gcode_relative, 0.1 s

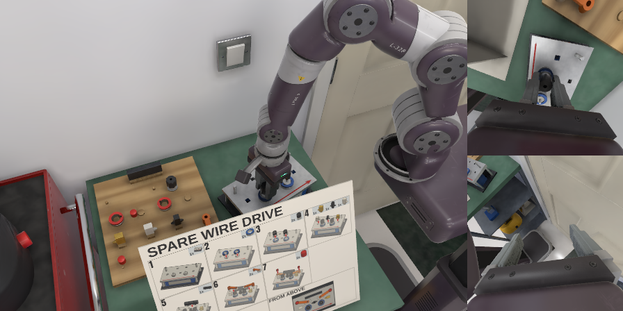R 270 -234 189, 32 59 -74, 82 -56 -9, 94. L 180 441 107, 0 0 -100, 96 26 0, 26. Base. Camera -292 706 884, 59 -23 -77, -36 -93 0

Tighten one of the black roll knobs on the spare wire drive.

T1 G91 G1 X0.3 Y0.3 Z0.0
T2 G91 G1 X0.0 Y0.0 Z0.0 A-0.1 B0.1 C-7.2 S0.2
